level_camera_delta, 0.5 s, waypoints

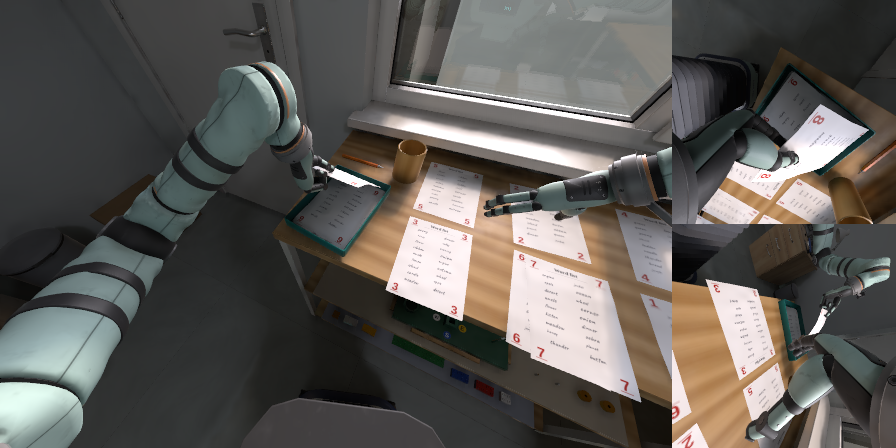R 325 324 254, 5 93 37, -99 0 13, 81, tips 13 -19 99, 17 98 99, 3 98 100. L -24 303 355, 60 51 62, 21 -85 49, 0, tips 13 -32 105, 14 -44 106, 5 -37 58. Base. Head 6 36. Camera 452, -3 80 60, 100 3 0

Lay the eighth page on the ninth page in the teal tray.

R500500500t500501501i500500500m500499500 L479578472498500501500t500492498i501507498m500500501 B500500500
